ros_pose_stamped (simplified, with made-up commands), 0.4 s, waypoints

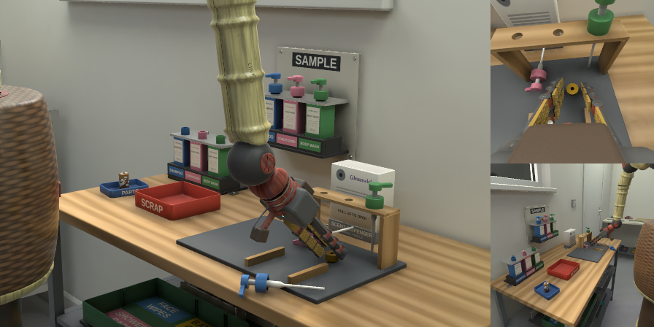R 662 -251 43, 69 15 -71, 21 -98 0, 39. Base. Camera -69 -1326 517, 44 87 -23, 89 -45 1
pose: {position: {x: 0.6618, y: -0.2512, z: 0.0430}, orientation: {x: -0.919, y: -0.095, z: -0.381, w: 0.041}}
gripper: {position: 0.0394}
base: {forward: 0.0000, left: 0.0000, turn_left: 0.000}

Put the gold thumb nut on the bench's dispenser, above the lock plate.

pose: {position: {x: 0.6525, y: -0.2568, z: 0.0710}, orientation: {x: -0.946, y: -0.110, z: -0.300, w: -0.061}}
gripper: {position: 0.0454}
